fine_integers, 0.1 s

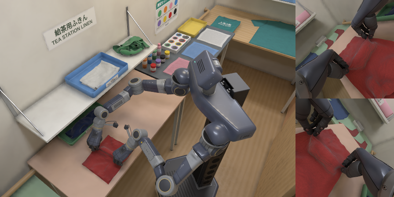R 643 -104 50, 9 -3 -100, 52 85 2, 0, tips 13 38 125, 18 51 126, 4 53 126, -13 47 122, -28 49 110. L 531 9 49, 12 -5 -99, -95 -28 -10, 0, tips 14 -39 125, 20 -52 126, 4 -51 126, -12 -47 122, -28 -49 109. Base. Camera 551 710 1279, -19 -67 -72, -96 27 0
64269,-10369,4964,8298,29296,-106,0,1326,3765,12460,1840,5131,12556,358,5299,12593,-1273,4686,12184,-2753,4939,10960,53122,899,4950,-24831,18609,-1907,0,1446,-3900,12450,1971,-5204,12608,393,-5135,12601,-1241,-4680,12203,-2795,-4890,10916,0,0,0

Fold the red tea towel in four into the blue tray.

62818,-9501,6902,8190,28883,32,0,1871,6776,11026,1957,3495,11850,456,4359,12144,-1270,4732,12184,-2745,4935,10960,51718,1975,6803,-24582,18602,-2367,55,1891,-6823,11118,1947,-3300,11786,506,-4197,12148,-1240,-4670,12201,-2770,-4915,10914,0,8,-2
